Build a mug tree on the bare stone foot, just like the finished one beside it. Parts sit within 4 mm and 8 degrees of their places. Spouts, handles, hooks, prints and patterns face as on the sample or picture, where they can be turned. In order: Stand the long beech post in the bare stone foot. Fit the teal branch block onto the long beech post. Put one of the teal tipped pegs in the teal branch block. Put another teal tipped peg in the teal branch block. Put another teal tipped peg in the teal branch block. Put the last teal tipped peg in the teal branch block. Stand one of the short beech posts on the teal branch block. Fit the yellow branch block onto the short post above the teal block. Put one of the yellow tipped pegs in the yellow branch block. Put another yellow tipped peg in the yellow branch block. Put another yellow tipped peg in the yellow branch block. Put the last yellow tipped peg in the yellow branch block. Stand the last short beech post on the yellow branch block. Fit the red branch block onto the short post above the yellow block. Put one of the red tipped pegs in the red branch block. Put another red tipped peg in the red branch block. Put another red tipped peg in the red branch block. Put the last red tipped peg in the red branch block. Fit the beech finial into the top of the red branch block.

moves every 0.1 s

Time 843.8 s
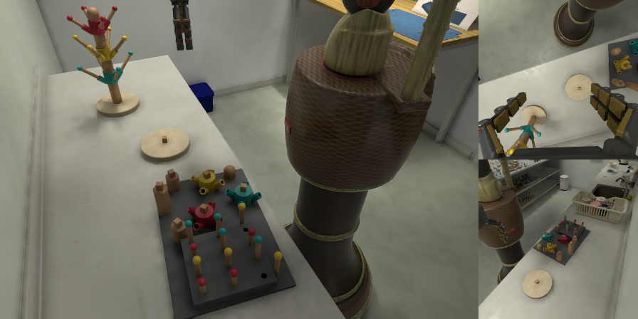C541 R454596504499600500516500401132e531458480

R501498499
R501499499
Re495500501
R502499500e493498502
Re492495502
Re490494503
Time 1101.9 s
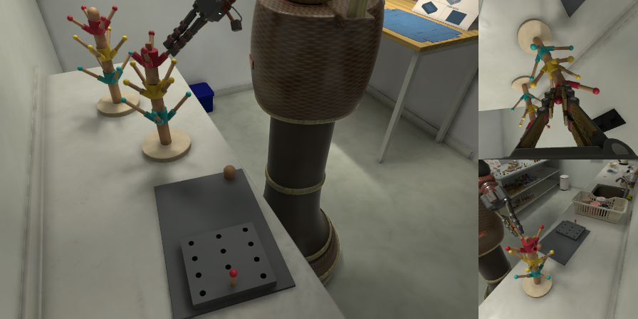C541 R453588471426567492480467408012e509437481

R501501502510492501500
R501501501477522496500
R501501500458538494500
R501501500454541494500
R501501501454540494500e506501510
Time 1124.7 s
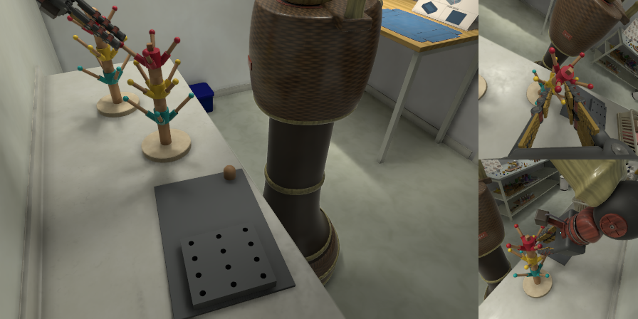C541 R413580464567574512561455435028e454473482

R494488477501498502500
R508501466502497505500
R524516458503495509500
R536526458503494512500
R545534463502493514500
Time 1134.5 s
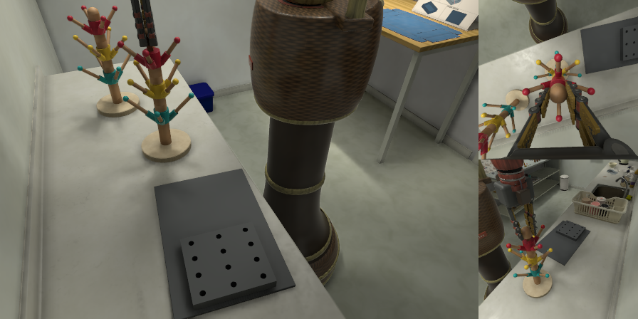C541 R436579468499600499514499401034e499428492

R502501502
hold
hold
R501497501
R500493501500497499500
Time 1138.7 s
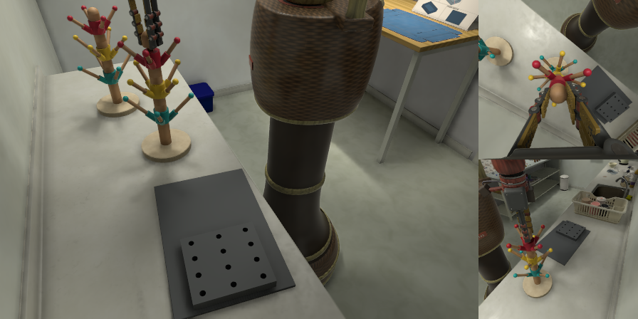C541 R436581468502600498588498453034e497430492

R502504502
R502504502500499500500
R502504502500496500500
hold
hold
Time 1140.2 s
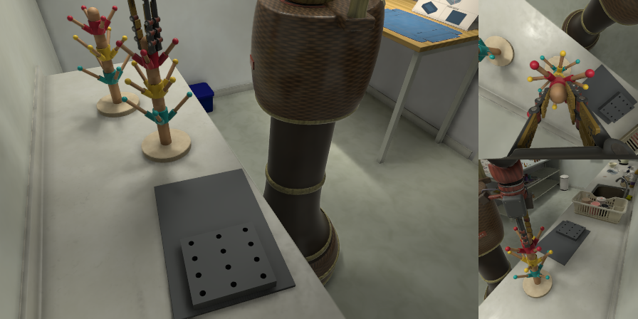C541 R434585470500600497588499453034e494432492

hold
hold
R506510502500499499500
R507505502500497500500
R506504502
hold
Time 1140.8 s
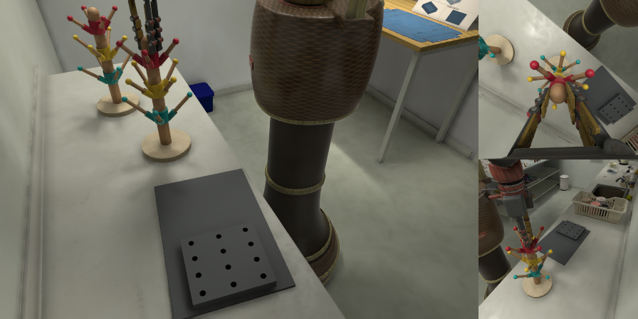C541 R435585470499600497589499455034e495432492

R505504502500499499500
hold
hold
hold
hold
R502502502
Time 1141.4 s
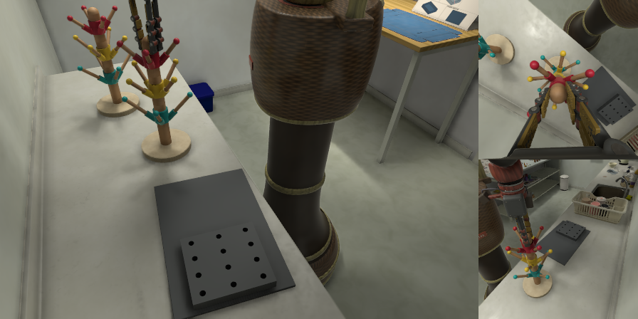C541 R435585470499600497590500456034e495431492

R501501501500500499510
R500500500500500499507
R500499500500500499513
R501499500
hold
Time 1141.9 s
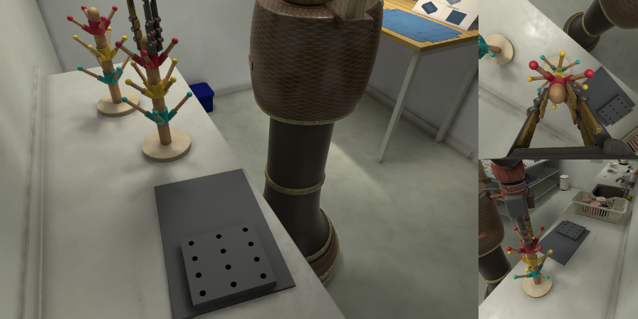C541 R434585469500600498590499456039e495432492

hold
hold
hold
R501497502
R501492501
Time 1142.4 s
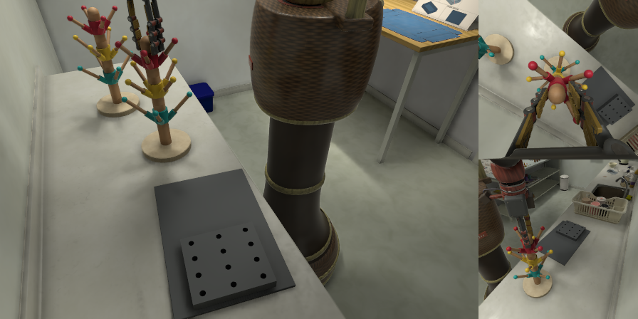C541 R435585469500600497590499456047e495432492

R501486501
R501478501
R501473502500500500513
R503471502
R507472503
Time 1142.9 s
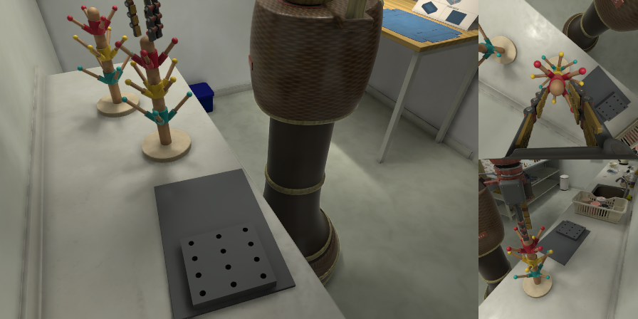C541 R435575469500600497590499456047e501427494

R513469505501500500500
R518466506
R517473506
R512483505
R505492503
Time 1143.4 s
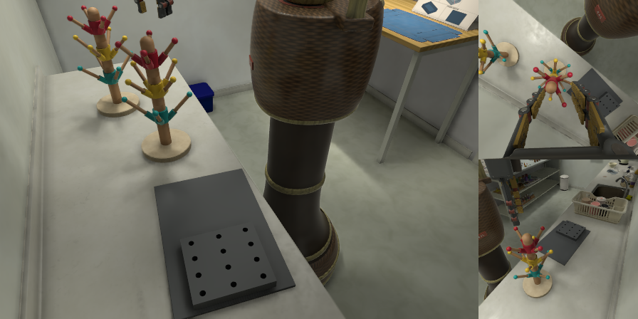C541 R442561471500600498590500456060e514420498

R501496501
hold
hold
hold
hold
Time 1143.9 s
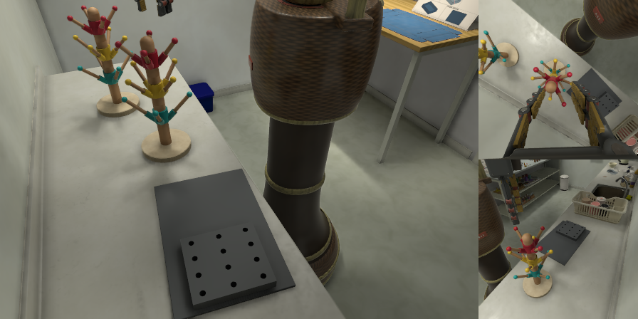C541 R442561471500600499590499456060e515419499

R502498502
hold
hold
hold
hold
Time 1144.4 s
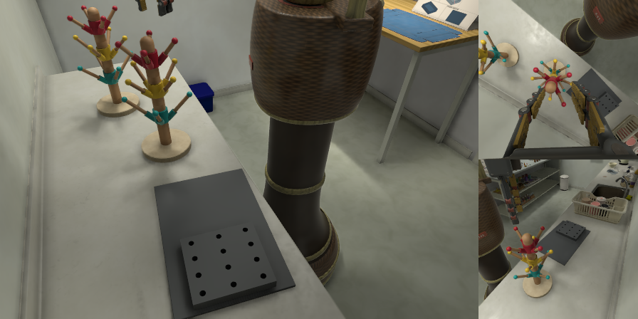C541 R442561471500600498590499456060e515420499

hold
hold
hold
hold
hold
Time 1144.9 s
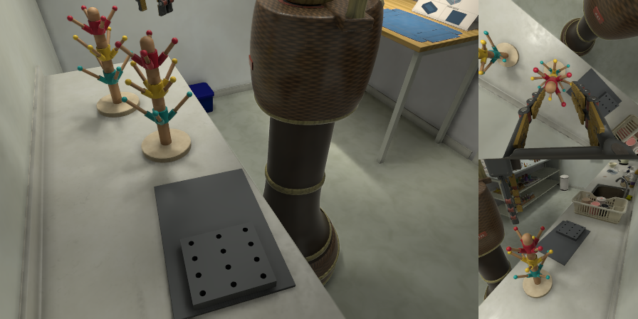C541 R442561471500600498590499456060e515419499

hold
hold
hold
hold
hold
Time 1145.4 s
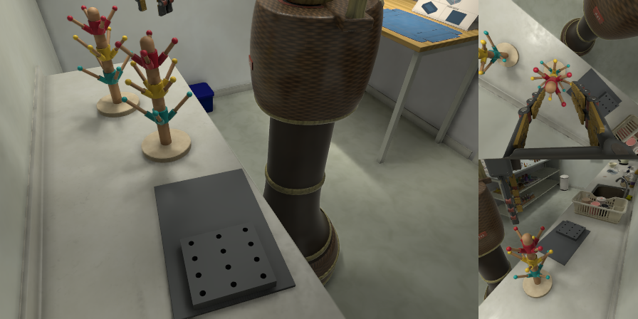C541 R442561471500600498590499456060e515420499

done
